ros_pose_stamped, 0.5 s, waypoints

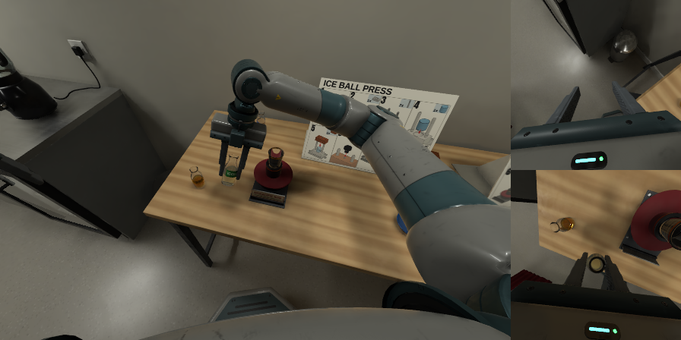R 480 21 135, -12 25 -96, -22 -95 -22, 39. L 430 507 210, 28 21 -94, 60 -80 0, 77. Base. Head -7 50. Camera 131 -7 561, 63 -8 -77, -13 -99 0
right_pose: {position: {x: 0.4800, y: 0.0215, z: 0.1347}, orientation: {x: -0.985, y: 0.101, z: 0.075, w: 0.121}}
right_gripper: {position: 0.0387}
left_pose: {position: {x: 0.4301, y: 0.5065, z: 0.2098}, orientation: {x: -0.935, y: -0.310, z: -0.165, w: 0.055}}
left_gripper: {position: 0.0767}
base: {forward: 0.0000, left: 0.0000, turn_left: 0.000}
head: {pan: -0.128, tilt: 0.877}

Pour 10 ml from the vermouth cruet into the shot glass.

right_pose: {position: {x: 0.4995, y: -0.0531, z: 0.1546}, orientation: {x: -0.888, y: 0.386, z: 0.210, w: 0.134}}
right_gripper: {position: 0.0287}
left_pose: {position: {x: 0.4300, y: 0.5066, z: 0.2098}, orientation: {x: -0.934, y: -0.310, z: -0.165, w: 0.055}}
